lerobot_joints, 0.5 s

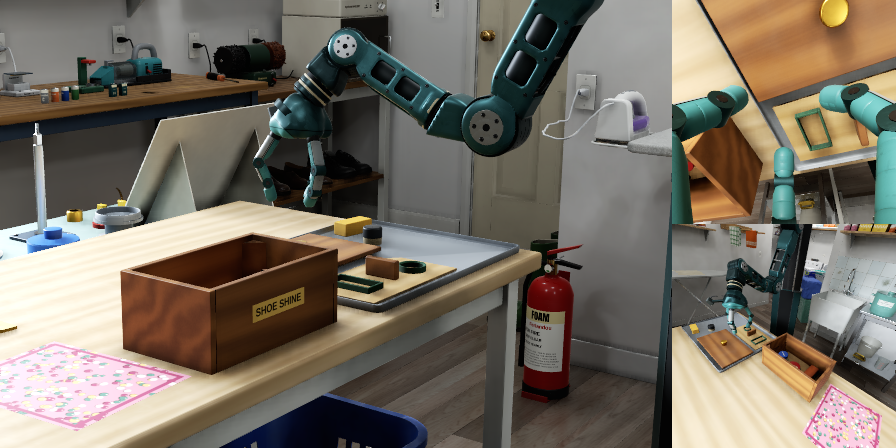R joints 23 19 100 22 -81 157, 521 -129 142, 5 8 -100, -99 -9 -6, 63, tips 0 -40 153, 34 20 153, -34 20 152. Torso joints 809. Base. Camera 335 1629 512, 7 -97 -23, -100 -7 1
{"j1.pos": 23.1, "j2.pos": 18.9, "j3.pos": 100.0, "j4.pos": 22.4, "j5.pos": -81.1, "j6.pos": 157.1, "grip.pos": 42, "thumb_x.pos": 0.0, "thumb_y.pos": -40.0, "thumb_z.pos": 152.6, "index_x.pos": 34.3, "index_y.pos": 19.8, "index_z.pos": 152.9, "middle_x.pos": -34.0, "middle_y.pos": 19.6, "middle_z.pos": 152.4, "t1.pos": 809.2, "forward.pos": 0.0, "left.pos": 0.0, "turn_left.pos": 0.0}

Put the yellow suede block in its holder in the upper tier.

{"j1.pos": 35.8, "j2.pos": 22.4, "j3.pos": 94.3, "j4.pos": 16.1, "j5.pos": -78.8, "j6.pos": 161.5, "grip.pos": 42, "thumb_x.pos": 0.0, "thumb_y.pos": -39.7, "thumb_z.pos": 152.7, "index_x.pos": 34.6, "index_y.pos": 20.3, "index_z.pos": 153.0, "middle_x.pos": -34.0, "middle_y.pos": 19.2, "middle_z.pos": 152.3, "t1.pos": 809.2, "forward.pos": -0.1, "left.pos": 0.0, "turn_left.pos": 0.0}
